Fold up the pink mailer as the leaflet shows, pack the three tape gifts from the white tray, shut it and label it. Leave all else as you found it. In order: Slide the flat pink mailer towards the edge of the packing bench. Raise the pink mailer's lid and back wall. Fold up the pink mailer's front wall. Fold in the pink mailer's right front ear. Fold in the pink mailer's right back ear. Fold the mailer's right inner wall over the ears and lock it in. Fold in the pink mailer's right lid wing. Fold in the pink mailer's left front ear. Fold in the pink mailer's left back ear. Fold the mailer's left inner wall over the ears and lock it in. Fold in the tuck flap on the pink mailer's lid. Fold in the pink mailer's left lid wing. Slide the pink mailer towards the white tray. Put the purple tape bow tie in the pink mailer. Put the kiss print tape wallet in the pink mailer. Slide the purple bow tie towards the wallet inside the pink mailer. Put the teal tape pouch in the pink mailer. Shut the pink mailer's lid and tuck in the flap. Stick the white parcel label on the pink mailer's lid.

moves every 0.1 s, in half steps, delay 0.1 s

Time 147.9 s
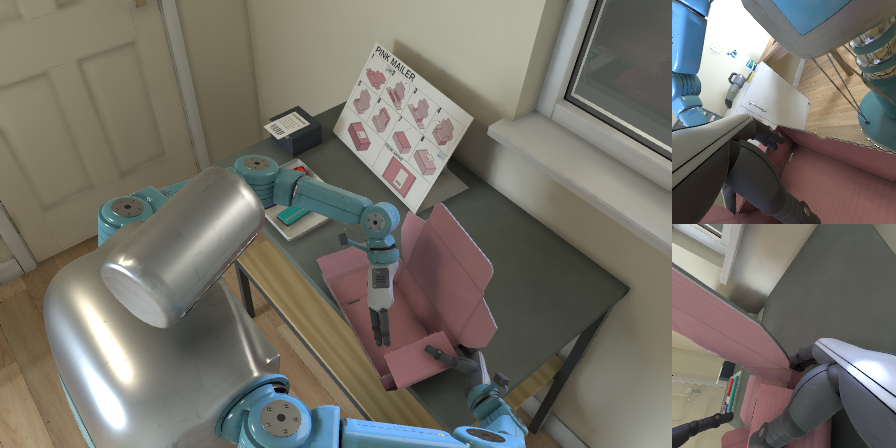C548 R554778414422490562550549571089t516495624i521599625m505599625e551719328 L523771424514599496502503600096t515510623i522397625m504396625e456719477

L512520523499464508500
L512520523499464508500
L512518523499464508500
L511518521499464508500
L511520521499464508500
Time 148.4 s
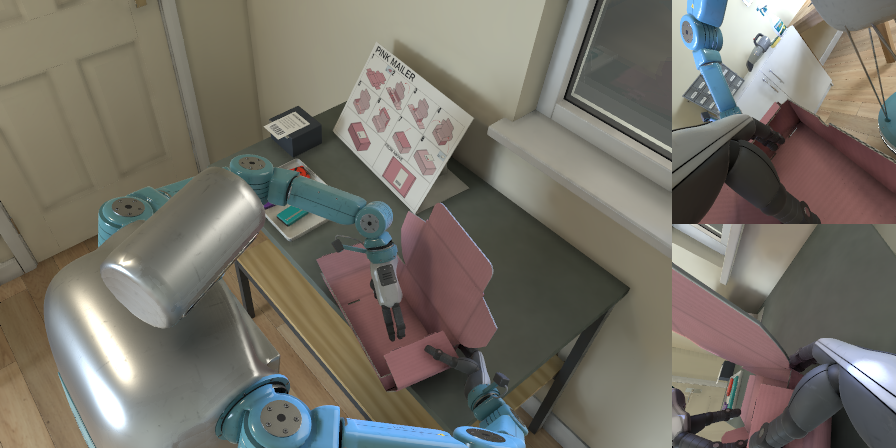C548 R554778414422490562550549571089t515495625i521599625m505599625e551719328 L526776430507600499468503595096t515510623i522397625m504396625e452721479

L511520521499466508500e493498507
L511520519499472506500e497498505
L511522517499478504500e498502500
L512536512498488502500
L513550508500494500500
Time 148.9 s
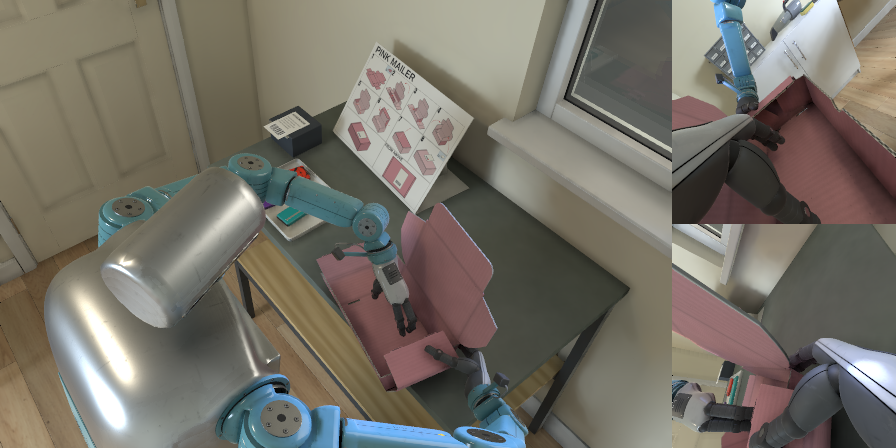C548 R554778414422490562550549571089t515495625i521599625m505599625e551719328 L529781435501600499445501583096t515510623i522397625m504396625e451722480

L511550504
L505538503
L502520500
L500508500
hold
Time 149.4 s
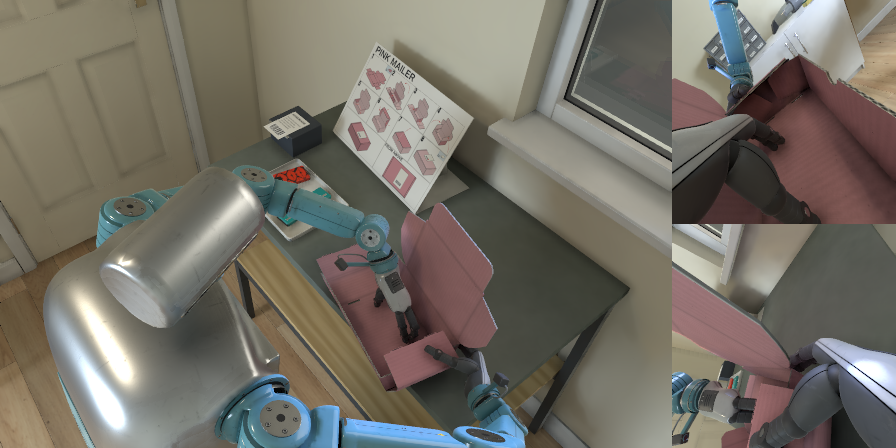C548 R554778414422491562550549571089t515495625i521599625m505599625e551719328 L531790436502600499444502583096t515510623i522397625m505396625e452727476

hold
R511496494t499501499
R523492488
R527492476500502498500 L497500505
R523496466499502496500t500499500 L493494509t500499500m499499500
R515496467500504490500 L487494520502502502500
